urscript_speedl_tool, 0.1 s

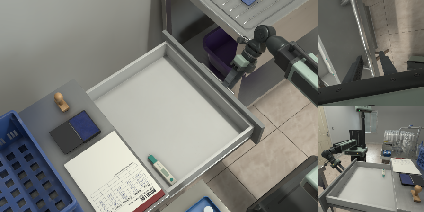R 214 1444 944, -51 77 -38, 62 63 46, 42. Camera 1483, -4 86 51, 100 5 0

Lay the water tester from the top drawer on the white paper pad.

speedl(in_tool([0.001, -0.068, -0.083, 0.00, 0.00, 0.00]), a=5)
rq_move(158)
